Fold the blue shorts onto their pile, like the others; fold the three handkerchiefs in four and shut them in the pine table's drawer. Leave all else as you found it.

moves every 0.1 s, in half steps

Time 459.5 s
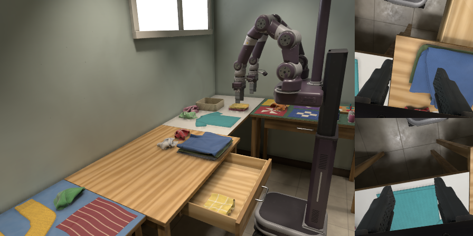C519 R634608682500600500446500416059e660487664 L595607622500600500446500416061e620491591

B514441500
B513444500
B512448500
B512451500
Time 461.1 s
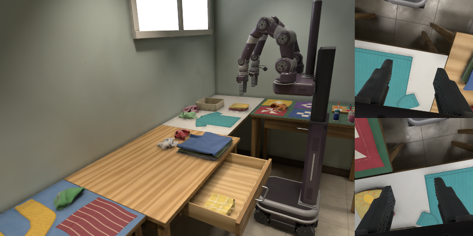C519 R653608734500600500446500416059e680487719 L614607673500600500446500416061e640491646

hold
hold
hold
hold
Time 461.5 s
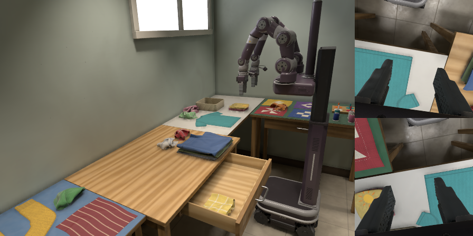C519 R653608734500600500446500416059e680487719 L613607673500600500446500416061e640492646

hold
hold
B502500500
B509499500
B518499500
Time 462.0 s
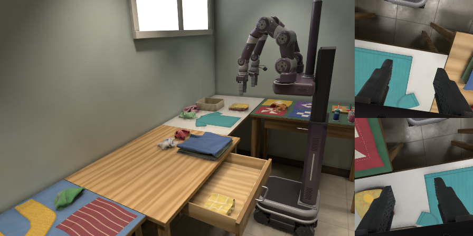C519 R652607734500600500446500416059e678487720 L613607673500600500446500416061e639491647

B527498500
B536497500
B544497500
B550497500
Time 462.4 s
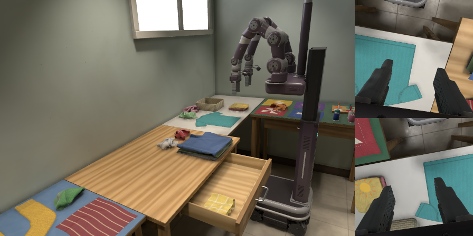C519 R640607743500600500446500416059e666487729 L601607683500600500446500416061e627491656

B555496500
B560496500
B563496500
B564496500
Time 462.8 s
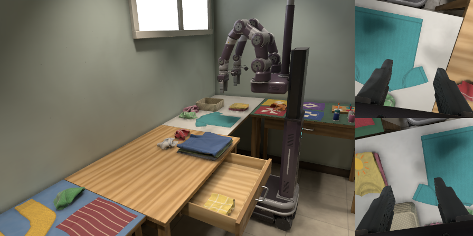C519 R619608759500600500446500416059e646487744 L580607698500600500446500416061e606491672

B563496500
B561496500
B558496500
B554496500
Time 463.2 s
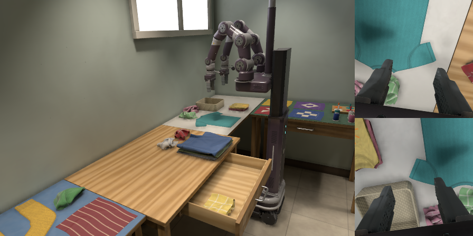C519 R597608775500600500446500416059e624487760 L558608715500600500446500416061e584491688

B549497500
B542497500
B533497500
B524498500
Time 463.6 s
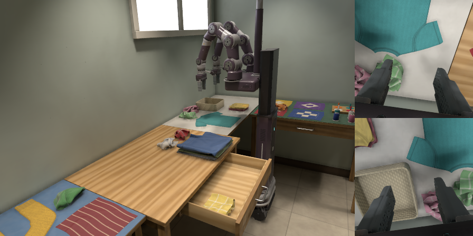C519 R583608786501600500446500416059e609487771 L544608725501600500446500416061e570491699

B516499500
hold
hold
hold
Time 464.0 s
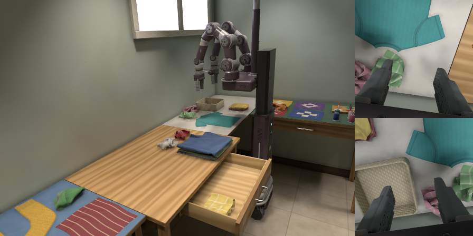C519 R579608789500600500446500416059e606487774 L540607728500600500446500416061e567491701

hold
hold
hold
hold
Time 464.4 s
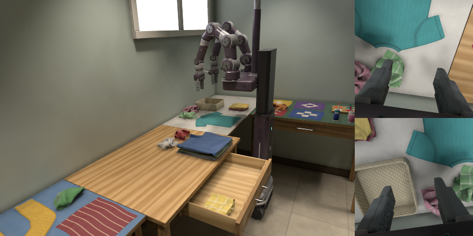C519 R579608789500600500446500416059e606487774 L540607728500600500446500416061e566492701

hold
hold
L497508508500508500497
L492518520500516500494
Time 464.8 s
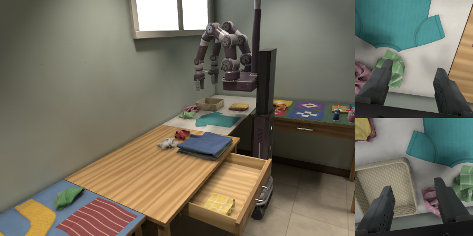C519 R579608789500600500446500416059e606487774 L539608729500600500444500417060e566492702

L487530531500526500500
L484538539501534502497
L484544539501536502500
L485544537500536500497
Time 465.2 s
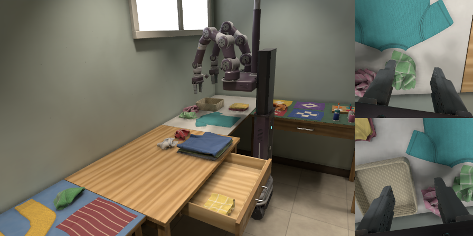C519 R579608789500600500446500416059e606487774 L536615736500600499429500430052e560499711

L487544536503538501500
L487546536503538501497
L489548532501536502500
L490548530501536502497
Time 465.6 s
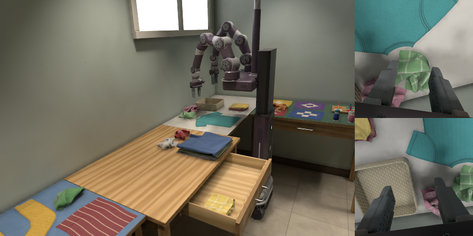C519 R579608789500600500446500416059e606487774 L533627745500600499410500455046e555509719

L492548529503536501500
L494548528503536501497
L495550525501536502500
L496550522501534502497
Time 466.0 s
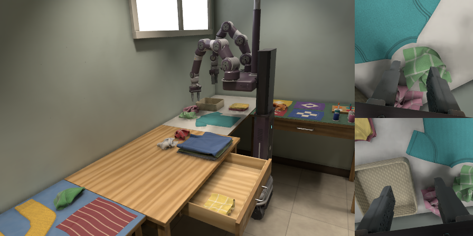C519 R579608789500600500446500416059e606487774 L531638751500600499402500482040e552520725

L496552520503528501500
L498552519503522501497
L500554518501520502500
L500554518501520502497
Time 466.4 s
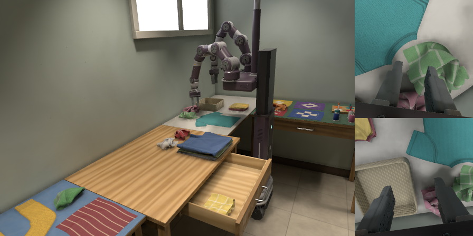C519 R579608789500600500446500416059e606487774 L530649755500600500400500498034e550531730

L501556515501518502500
L502556513501518502500
L501552511502518499500
L502544508502514499497
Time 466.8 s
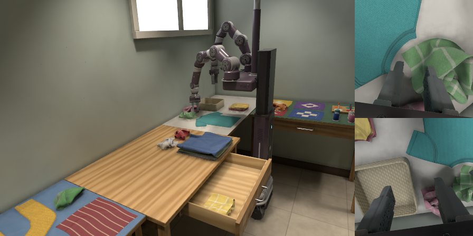C519 R579608789500600500446500416059e606487774 L530663759500600499401501514031e549543734

L503534505501510502500
L504522503501508502500
L503510501
hold
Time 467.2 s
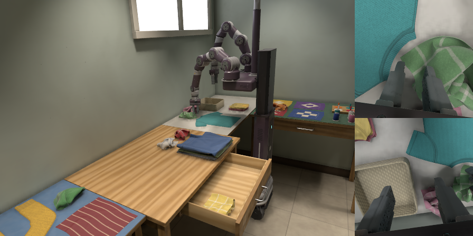C519 R579608789500600500446500416059e606487774 L530668760500600500402500520028e549549735

hold
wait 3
L500500496
hold
hold
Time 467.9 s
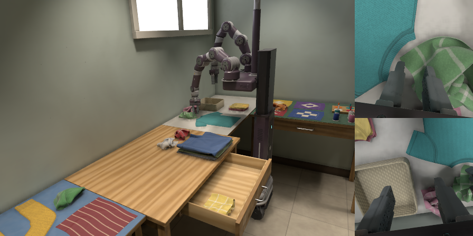C519 R579608789500600500446500416059e606487774 L530669760500600500402500520028e549549735

hold
L502502499
L502510499
L501518497
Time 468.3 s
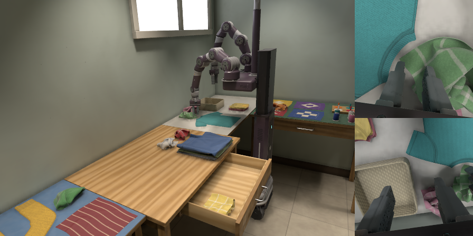C519 R579608789500600500446500416059e606487774 L530670760500600500402500520028e549550735

L499522498
L500524500
L502524499
L502520499
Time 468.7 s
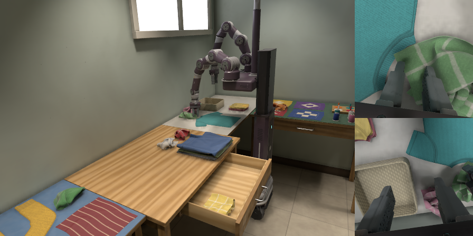C519 R579608789500600500446500416059e606487774 L530675760500600500402500520028e549556735

L501518497
L500512500
L502508499
L502504499
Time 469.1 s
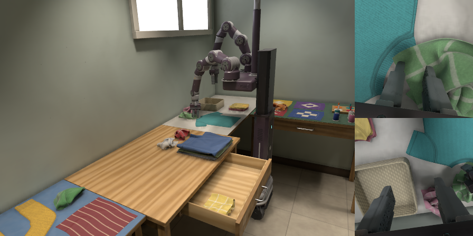C519 R579608789500600500446500416059e606487774 L530678760500600500402500520028e549558735

L501504497
hold
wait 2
L501504497500500500493
hold
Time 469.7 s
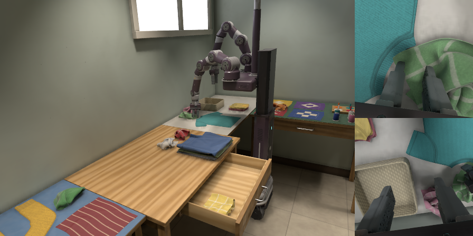C519 R579608789500600500446500416059e606487774 L530678760500600500402500520028e549559735

hold
hold
L501504497500502500495
hold
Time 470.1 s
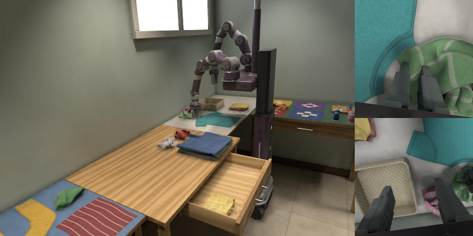C519 R579608789500600500446500416059e606487774 L530678760500600500402500520016e549559735

hold
hold
L503504496500500500494
hold
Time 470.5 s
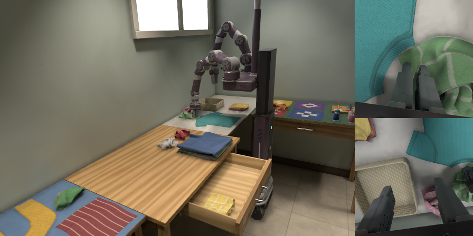C519 R579608789500600500446500416059e606487774 L530678760499600500402499520011e549559735

hold
hold
L503504496499500498495
L503504496499500498495
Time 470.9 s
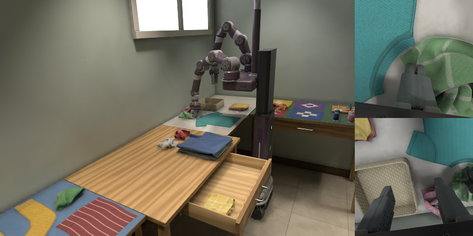C519 R579608789500600500446500416059e606487774 L530678760500600500402500520002e549559735

L503504496500500500500
hold
hold
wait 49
L501492497
